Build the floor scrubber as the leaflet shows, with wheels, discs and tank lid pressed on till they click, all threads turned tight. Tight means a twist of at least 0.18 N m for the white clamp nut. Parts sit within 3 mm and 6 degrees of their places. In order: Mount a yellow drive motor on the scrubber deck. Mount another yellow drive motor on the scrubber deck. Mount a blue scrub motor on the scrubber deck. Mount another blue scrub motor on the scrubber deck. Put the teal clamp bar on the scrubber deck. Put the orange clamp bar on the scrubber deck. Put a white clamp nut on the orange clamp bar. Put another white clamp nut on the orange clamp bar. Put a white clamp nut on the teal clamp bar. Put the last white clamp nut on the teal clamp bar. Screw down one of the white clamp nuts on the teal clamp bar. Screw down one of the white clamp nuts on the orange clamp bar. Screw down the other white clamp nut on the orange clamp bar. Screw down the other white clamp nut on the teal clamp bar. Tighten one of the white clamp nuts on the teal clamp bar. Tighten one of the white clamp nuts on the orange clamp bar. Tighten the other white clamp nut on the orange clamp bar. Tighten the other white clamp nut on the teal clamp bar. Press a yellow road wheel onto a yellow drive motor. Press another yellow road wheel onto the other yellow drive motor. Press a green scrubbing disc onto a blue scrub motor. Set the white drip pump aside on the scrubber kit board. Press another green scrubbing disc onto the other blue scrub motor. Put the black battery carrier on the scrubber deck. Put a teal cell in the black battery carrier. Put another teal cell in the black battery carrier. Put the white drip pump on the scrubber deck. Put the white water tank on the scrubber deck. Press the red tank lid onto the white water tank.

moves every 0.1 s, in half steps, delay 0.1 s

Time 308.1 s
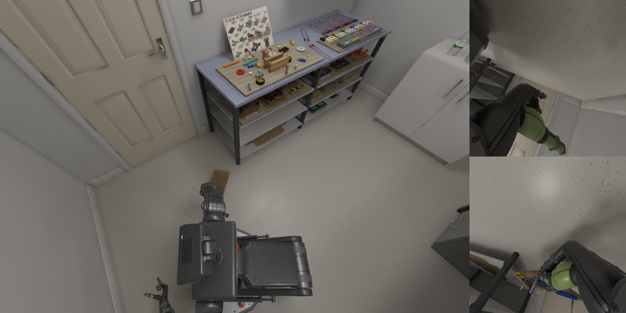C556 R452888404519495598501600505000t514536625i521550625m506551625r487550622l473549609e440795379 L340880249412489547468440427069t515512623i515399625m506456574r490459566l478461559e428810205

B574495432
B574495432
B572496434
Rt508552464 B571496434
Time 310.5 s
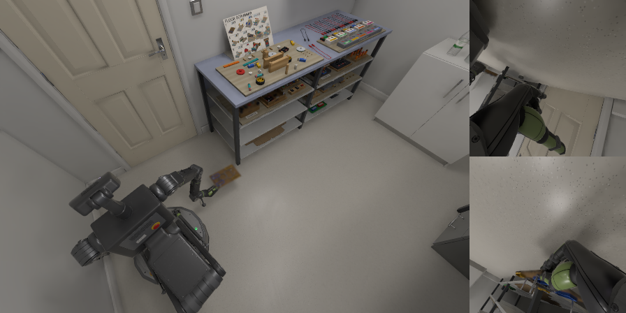C556 R440888422579495561504600503000t515536625i521550625m506551625r487549622l473549609e414795413 L254880381466489593427440467069t515512623i515399625m506456574r490459566l478461559e286810294

L499506488496510509500
L497512474491522519500
L493516462486532529500
L493518456482540537500
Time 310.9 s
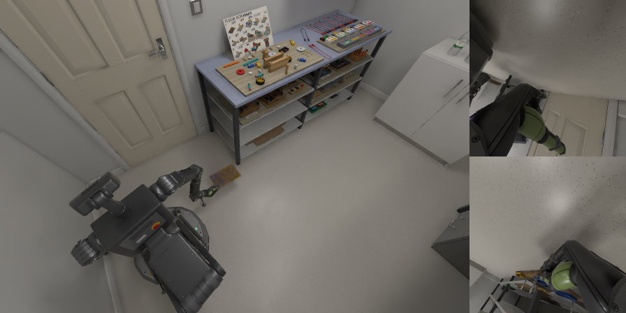C556 R440888422579495561504600503000t515536625i521550625m506551625r487549622l473549609e414795413 L254882377477491597430432477069t515512623i515399625m506456574r490459566l478461559e284809294

L494520452480544539500
L494520452480544539500
L494520450478544540500
L492520452479546542500
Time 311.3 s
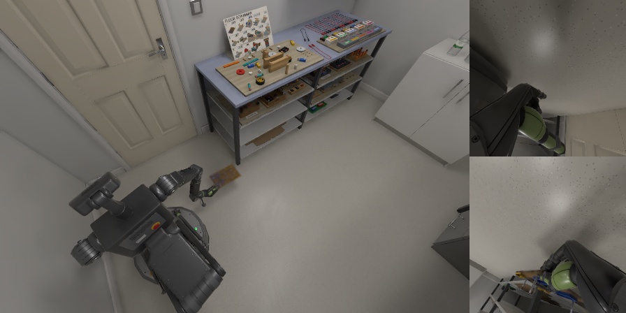C556 R440888422579495561504600503000t515536625i521550625m506551625r487549622l473549609e414795413 L254887367510504599452413508069t515512623i515399625m506456574r490459566l478461559e278806290

L495520454481546541500
L495518456480544539500
L495518456478544540500
L495518456479544542500e467476474
